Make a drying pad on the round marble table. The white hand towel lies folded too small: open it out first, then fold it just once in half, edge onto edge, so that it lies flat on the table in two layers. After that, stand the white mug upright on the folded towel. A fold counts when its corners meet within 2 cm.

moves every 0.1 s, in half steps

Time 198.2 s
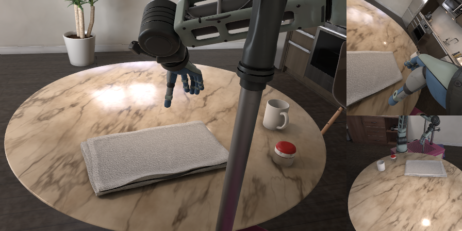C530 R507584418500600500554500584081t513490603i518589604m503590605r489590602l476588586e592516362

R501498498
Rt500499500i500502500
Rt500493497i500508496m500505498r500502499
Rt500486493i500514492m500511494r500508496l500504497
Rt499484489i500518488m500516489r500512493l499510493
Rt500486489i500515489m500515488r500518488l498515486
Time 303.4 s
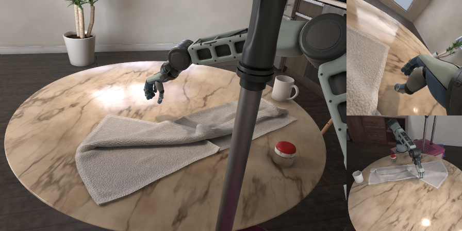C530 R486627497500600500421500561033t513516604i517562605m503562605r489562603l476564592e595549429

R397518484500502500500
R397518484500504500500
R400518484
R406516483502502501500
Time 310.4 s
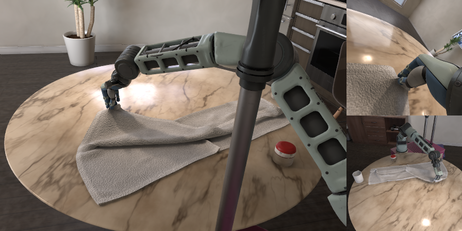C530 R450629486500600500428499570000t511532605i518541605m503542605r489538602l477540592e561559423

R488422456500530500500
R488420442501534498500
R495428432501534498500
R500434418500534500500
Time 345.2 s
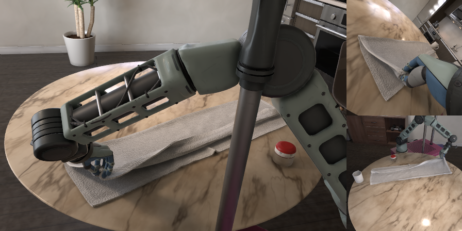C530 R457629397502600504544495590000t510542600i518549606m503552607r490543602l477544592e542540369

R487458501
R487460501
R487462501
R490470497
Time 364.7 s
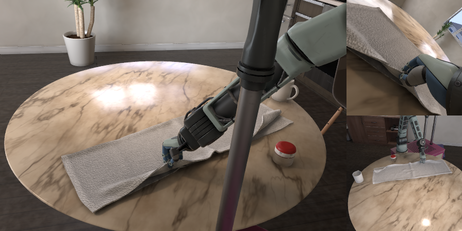C530 R505642424500600501441499581000t516543601i519551606m504543604r489541603l477542592e584519369

hold
hold
hold
hold
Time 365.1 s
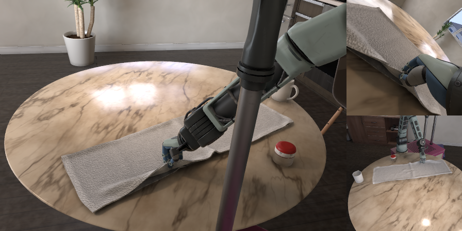C530 R505642424500600501441499581000t516543601i519551606m504543604r489541603l477542592e585519369

hold
hold
R503502502
R508504506i497478490
R508502503t500514492i498483493m500497498r500503500l500503500
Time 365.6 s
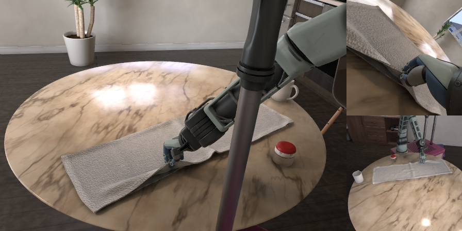C530 R506643424500600501441499581000t516543601i519551606m504543604r489541603l477543592e584519370

R505500496t497499500i498492497m500502500r500507500l500505500
R505498494t496483503i498504499m500511501r500512500l500514500
R505498494t496485504i497499499m500507502r500507500l500508500
R503498492t496476503i498506499m500515501r500510500l500508500
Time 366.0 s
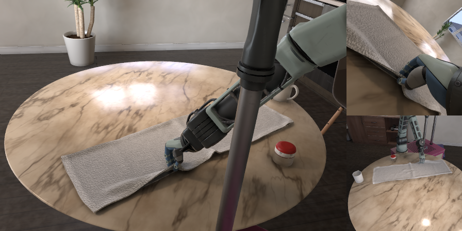C530 R507643424500600501441499581007t514532604i518552605m503551605r489551602l476553592e585519369

R503500492t498490501i500503500m500505500r500504500
R505500494t499490500i500509500m500509500r500508500l500509500
R505498494t500499500i501503500m500502500r500504500l500505499
R503498492t501494500i500507500m500507500r500509500l500509499
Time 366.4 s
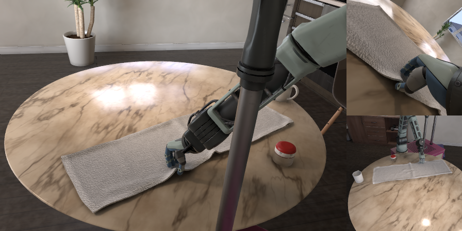C530 R508643422500600501441499581028t512519605i518559605m503560605r489559603l477561592e586518368

R503496492i500505500
R504478495m500504500
R504458495t500498500i500502500
R509450502t500492500i500508500m500508500r500508500l501507500
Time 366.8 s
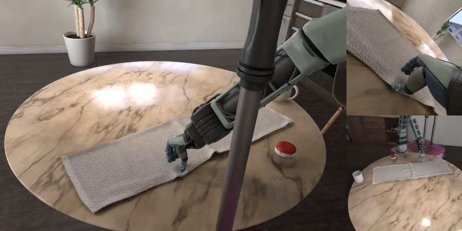C530 R509638421500600501441499581037t513515605i518564605m503564605r489565603l476566591e589517365

R516452512
R532470534m500506500
R547484557l500502500
R557494571
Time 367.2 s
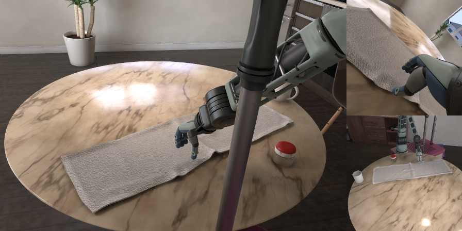C530 R517631431500600500441500581052t513507605i518571605m503572605r489572603l477574591e596515364

R564498579
R567500581
R567500581
R567500581e524506538
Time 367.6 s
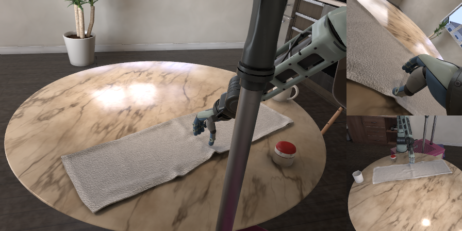C530 R530632447500600500441500581052t513507605i518571605m503572605r489572603l477574591e601516370

R566498578
R564498579502500501500
R570500584
R568498582e550516554
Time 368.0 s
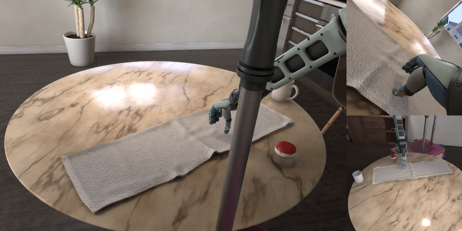C530 R546632467499600501441499581052t513507605i518571605m503572605r489572603l477574591e611518382

R568498582e551518552
R567500581e559522555
R568500582e561526555
R567500581e561530552
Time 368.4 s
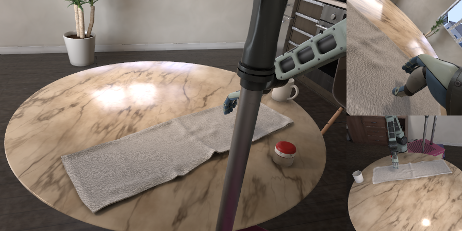C530 R561632486499600500441499581052t513507605i518571605m503572605r489572603l477574591e623523394

R565500580e559532551
R567500581e558536550
R566498578e555536547
R563500576e551538545
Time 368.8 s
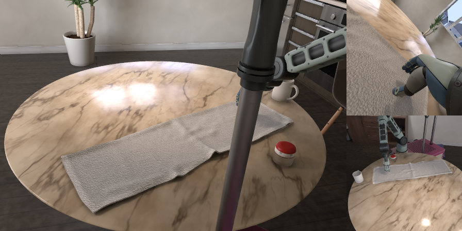C530 R576632504499600500441499581052t513507605i518571605m503572605r489572603l477574591e636531405

R556504566e545538540
R545512550e534532535
R536522539e526528529
R527528527e520526527
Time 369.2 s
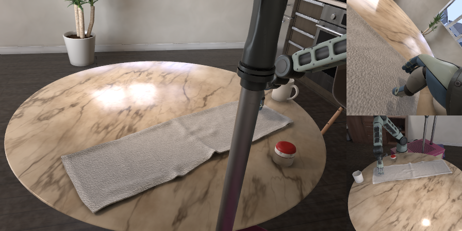C530 R585636515499600500441499581052t513507605i518571605m503572605r489572603l477574591e644538413

R525530521e518524523
R518526513e511518518
R508522506e505512514
R502520501e500508510
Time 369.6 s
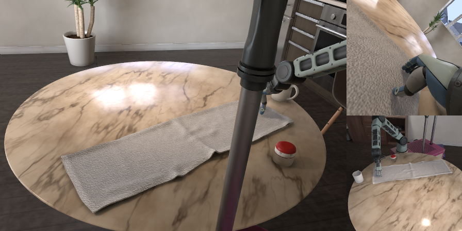C530 R589642518499600501441499581052t513507605i518571605m503572605r489572603l477574591e647543417

R501518498e498508509
R506510502e504508508
R513502509e511510505
R518500513t499500500e512510507
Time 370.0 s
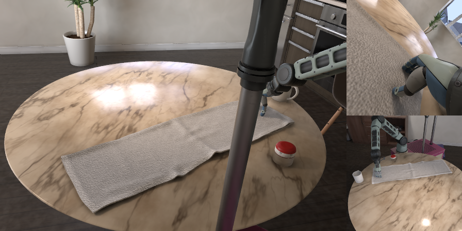C530 R591644519499600501441499581052t514507605i518571605m503572605r489572603l477574591e648544419

R519500511e514510505
R517500510e514510505
R517500510e514510505
R512500507t498500500e509508504
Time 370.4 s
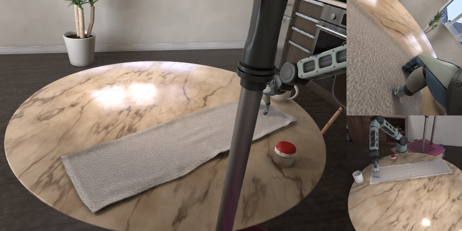C530 R594644522499600501441499581052t514507605i518572605m503572605r489572603l477574591e650546420

Re503504502
hold
hold
R500478500500504500500t497499500
R502454501500510500500
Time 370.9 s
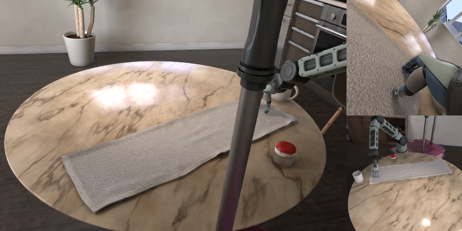C530 R595641522499600501443499582052t512507605i518572605m503572605r489572603l477574591e650546419

R503440502501512498500t499500500
R506436505501512498500t501495500i500505500m500505500r500505500l500504499
R512438511500518500500t502487500i500513500m500513500r500513500l500510497
R517442517498526499500t501482497i500517498m500519499r500519498l500515493
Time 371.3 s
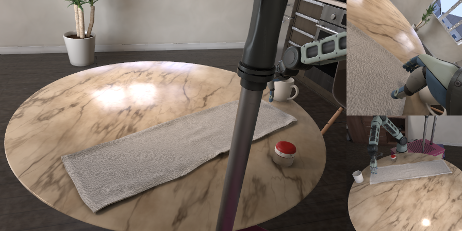C530 R597628524500600501454499589071t512498605i518581606m503580606r489581603l477581589e645539413

R521442525500532500500t501486497i500514497l499512494
R529442531500534500500
R534448538500536500500i500503499
R538456540498536499500
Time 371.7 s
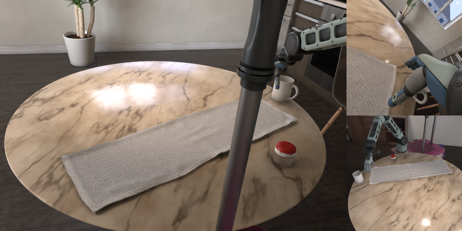C530 R603617532499600500479500598081t513487602i518591603m503592604r489592601l476590584e634534411

R543468546500536497500
R550480554501536498500
R553492559500536500500e483528540
R557500561500534500500
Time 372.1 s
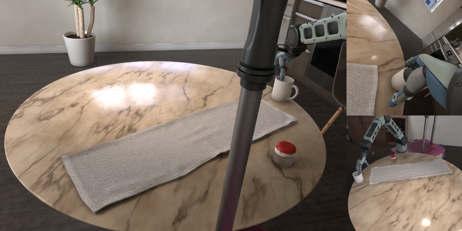C530 R615613544500600499506501600081t513487602i518591603m503592604r489592601l476590584e628538417

R555504557501532498500
R548504550501530498500
R534502538501522498500
R523500527501514498500
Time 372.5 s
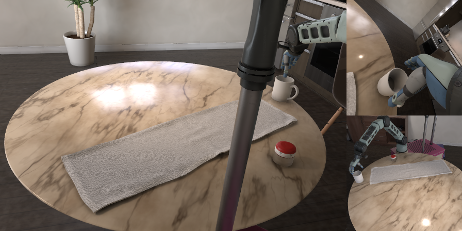C530 R623615554500600500525500597081t513487602i518591603m503592604r489592601l476590584e625545426

R513498512501508498500
hold
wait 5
R498496499
hold
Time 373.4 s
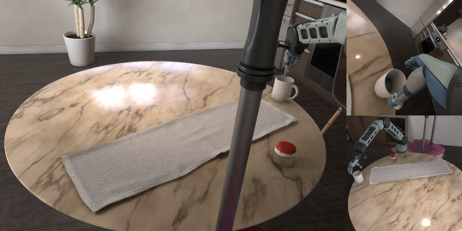C530 R625615556501600500528500596081t513487602i518591603m503592604r489592601l476590584e624547428

hold
R500498497
R500506500
R500522503
R500534503
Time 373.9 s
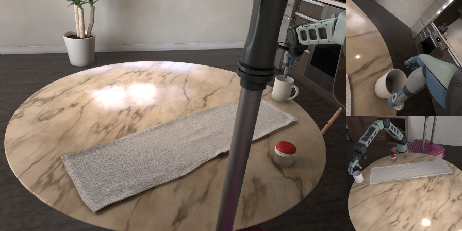C530 R625616556501600500528500596081t513487602i518591603m503592604r489592601l476590584e624547429

R499536502
R500534500
R501536498
R501534498
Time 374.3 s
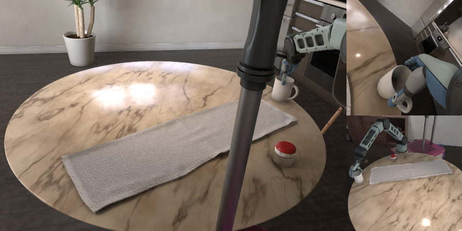C530 R625626557501600500528500596081t513487602i518591603m503592604r489592601l476590584e623550431

R498528499
R498518499
hold
R500500497
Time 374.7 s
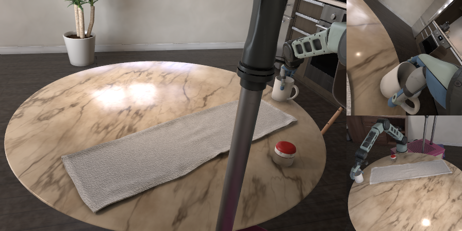C530 R625630557501600500528500596081t513487602i518591603m503592604r489592601l476590584e623551432

Ri500497502m500496501r500497501l501495503
Ri500489502m500488501r500489501l501491505
Ri500489502
Rt500513503i500497501m500501500r500498501l500499500
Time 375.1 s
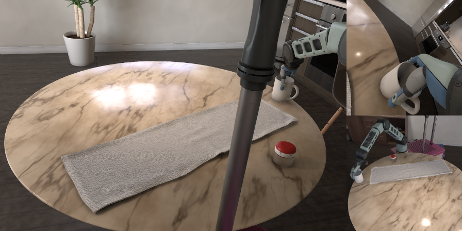C530 R625630557501600500528500596081t513487602i518585605m503584605r489585602l477584588e623551432

Rt500529504i500498501m500501500
Rt501540502i499490503m500496501
Rt501532501i499483503
Rt502535498i499469502m500484499r500494500l500496502
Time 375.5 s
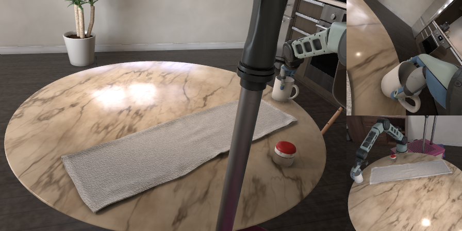C530 R625630557501600500528500596076t513500605i518590604m503585606r489586602l477585587e623551432

Ri499467502r500491500l500493504
Ri499475502l500494503
Rt502534499i499481502r501496500
R500494497t500527500i499486502m501488500l501499501
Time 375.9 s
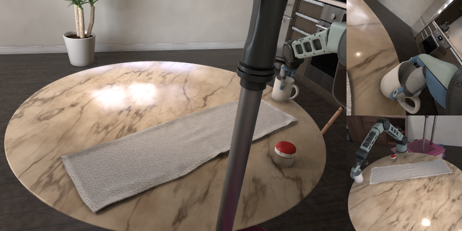C530 R625630557501600500528499596072t515498604i518582605m503583605r489581602l476579590e623551432

R495474494t498521501i499489502m501492500r501498500l501499500
R487454488t497517502i499490502m501493501r500498500
R470448470t498513502i499492502m500494500
R451458452500498500500t499513502m500492500r500498500l500501500
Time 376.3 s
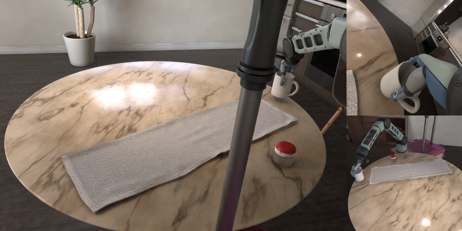C530 R622624554501600500528500596075t512496604i518583605m503584605r489582602l477578590e621546428

R437474437500496500500t500521502i499486502m500490500l500500501
R430488429t501534500i499479502m500488500r500497501
R427496427500498500500t502537499i499478502m501487500r500496501
R427496427500496500500t501535499i500480502
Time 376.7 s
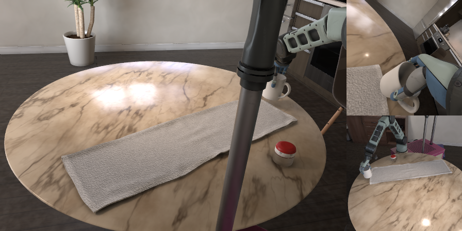C530 R607621539500600501526499597072t513498604i517582605m503583606r489581602l477578590e613536416

R427494427t501532500i500482502r500497500
R426494426500496500500t500528500i499484502
R429496428t500526501i499485502m500488500
R427496427498496499500t500525501e475474452
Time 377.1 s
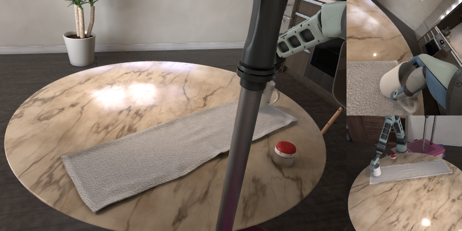C530 R591621523500600501523499597072t513498604i518582605m504583606r489581602l477578590e604529404

R427496427t500524501i499486502m500489500
R427494427499498502500
R428494430500496500500
R436498435
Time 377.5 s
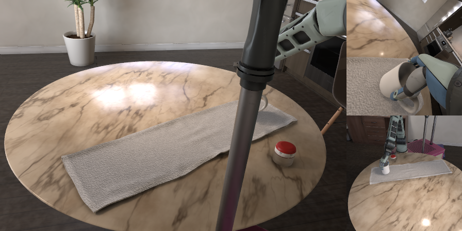C530 R575621508500600500521500598073t513497604i518582605m503583606r489581602l477578590e599524394

R447504447500498500500
R461512462
R476520475
R486526485
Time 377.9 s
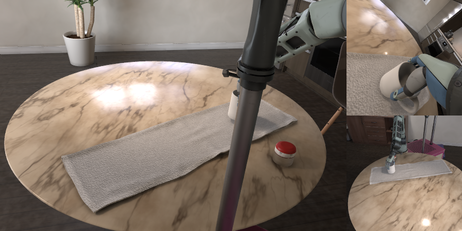C530 R566624499500600501520499598073t513497604i517582605m503583606r489581602l477578590e595523389

R495522494
R496516495t500518502i500490502m500492500r500498500l501499501
R500506497t500506501i500497501m500497500r500499500l500499500
Rt500499500i500501500m500501500r500501500l500501500
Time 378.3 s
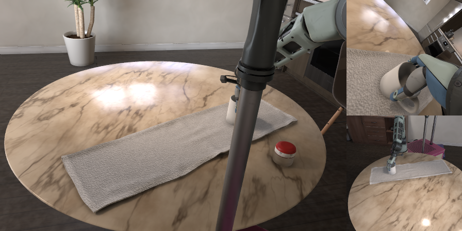C530 R565628498500600501520499598075t513496604i518583605m503583606r489581602l477579590e594523391

Rt500499500i500501500m500502500r500502500l500502499
Rt499499500i500502500m500504500r500504500l500503499
Rt500499501m500504500r500505500l500503499
Rt499494498i500506498m500507498r500508499l500511494
Rt499494498m500504498r500507499l500511493
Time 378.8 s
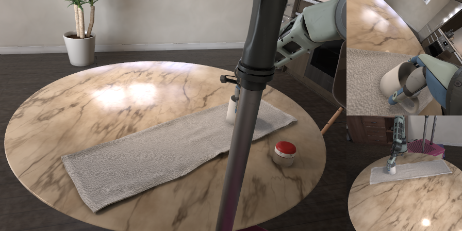C530 R565628498500600500520500598081t513489603i518589604m503589605r489588602l476583588e594523391

Ri499504498m500503499l500507496
Ri499501500
Rt500501500i500499500
Rt500502501i500498501
hold
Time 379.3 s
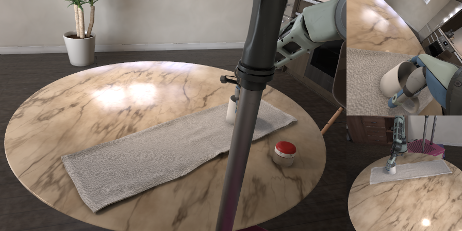C530 R565629498500600500520500598081t512486602i517592603m503592604r489592601l476590584e594523391

hold
R501474498
R501452498
R502438494
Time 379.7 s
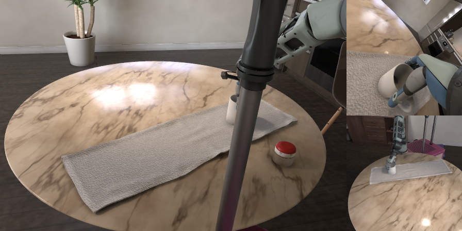C530 R565624498500600500520500598081t512487602i517591603m503592604r489592601l476590584e595522389

R501432486500498500500
R508428466500496500500
R512432447500494500500
R517432433500492500500
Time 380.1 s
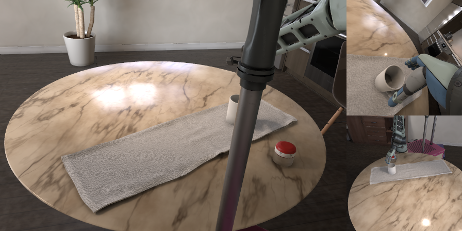C530 R567609491500600500517500599081t512487602i517591603m503592604r489592601l476590584e602518378

R520434425500490500500
R521436421500490500500
R520438423500492500500
R518442429498492499500
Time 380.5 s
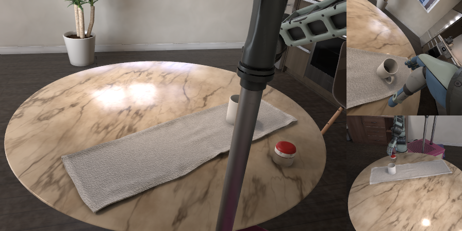C530 R572595474500600501510499599081t512487602i517591603m503592604r489592601l476590584e610513357

R515450439498492499500
R512460454
R506472468500498500500
R503486482500498500500
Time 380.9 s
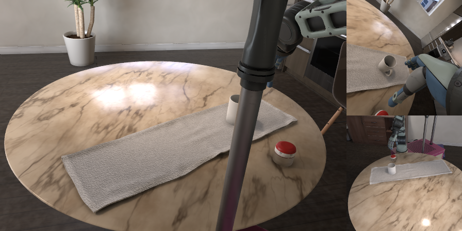C530 R574587464500600500506500600081t512487602i517591603m503592604r489592601l476590584e614512345

hold
hold
hold
hold
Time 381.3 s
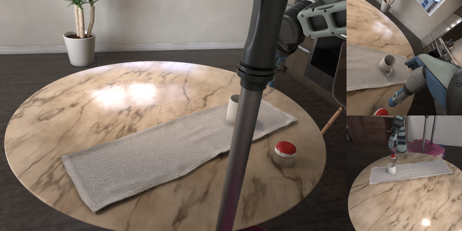C530 R575586463500600500506500600081t512487602i517591603m503592604r489592601l476590584e614512344

hold
hold
hold
hold
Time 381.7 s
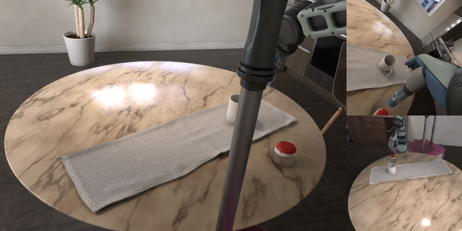C530 R575586463500600500506500600081t512487602i517591603m503592604r489592601l476590584e614512344

done
